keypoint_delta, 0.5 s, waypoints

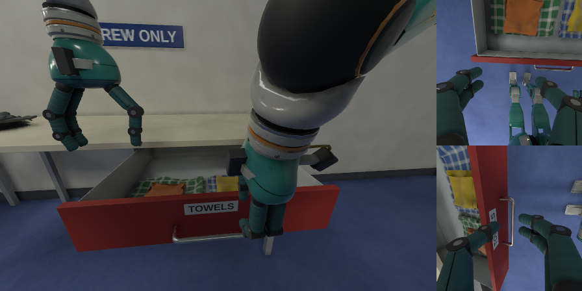R 50 183 196, -5 93 37, 14 37 -92, 29, tips 0 -24 145, 12 22 146, -12 23 146. L -203 80 252, 0 100 1, 100 0 10, 84, tips 0 51 145, 12 -50 147, -12 -50 147. Base. Head -6 20. Camera 983, 0 34 94, 100 0 0

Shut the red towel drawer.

R458589482500460548494485551t500500500i500500500m500500500 L500500500505500500496500500t500500500i500500500m500500500 B500500500 E500500
